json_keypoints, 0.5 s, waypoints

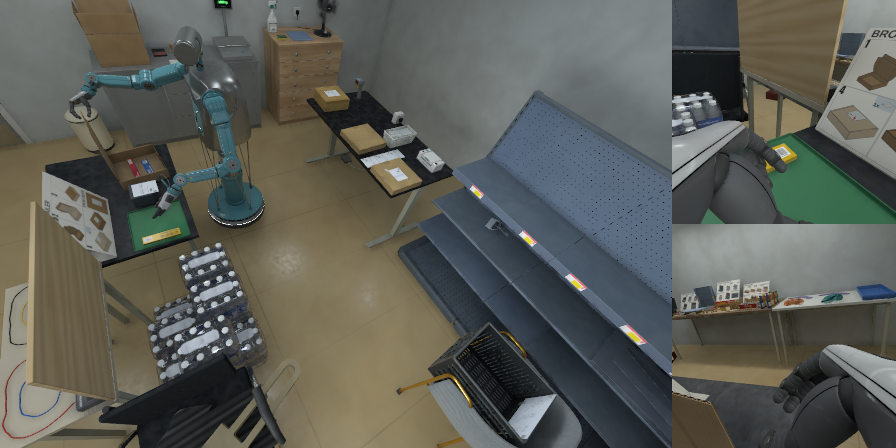R 699 -236 1021, 2 77 -64, 100 -3 0, 30, tips 15 24 124, 21 69 125, 4 69 125. L 509 454 834, 67 -21 -71, -30 -95 0, 40, tips 15 -9 124, 15 -84 125, 6 -43 74. Base. Camera 312 1677 2104, -42 -46 -78, -85 50 16
{"right": {"points": [696.8, -328.4, 1098.1, 674.3, -235.6, 1021.2, 724.5, -237.0, 1021.3], "thumb": [14.7, 23.9, 124.3], "index": [21.3, 69.0, 125.1], "middle": [4.2, 69.2, 124.9]}, "left": {"points": [428.8, 479.5, 919.3, 500.3, 425.6, 834.0, 518.1, 482.6, 833.8], "thumb": [15.3, -8.9, 124.2], "index": [15.3, -84.1, 125.3], "middle": [5.8, -43.2, 74.3]}, "base": [0.0, 0.0, 0.000]}

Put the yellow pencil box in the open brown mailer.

{"right": {"points": [696.7, -328.2, 1098.2, 674.3, -235.4, 1021.3, 724.3, -236.8, 1021.3], "thumb": [14.8, 24.3, 123.8], "middle": [4.2, 69.1, 125.0]}, "left": {"points": [407.0, 572.5, 902.8, 491.3, 541.1, 818.0, 492.3, 600.6, 817.8], "thumb": [15.3, -9.0, 124.2], "index": [15.3, -84.3, 125.3], "middle": [5.9, -43.2, 74.4]}, "base": [0.3, 0.6, 0.000]}
